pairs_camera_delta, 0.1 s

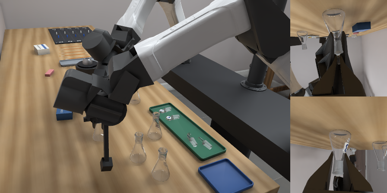R -121 73 638, -13 87 -47, 99 8 -12, 21. L -117 39 615, -31 -15 94, -95 11 -30, 5. Camera 417, 4 -88 -47

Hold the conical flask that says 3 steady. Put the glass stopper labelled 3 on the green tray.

R: position x=+0 y=+0 z=+0 rotation rx=+0.1 ry=+0.0 rz=+0.0 grip=-4 | L: position x=+0 y=+0 z=+0 rotation rx=+0.4 ry=-0.6 rz=-0.7 grip=-5
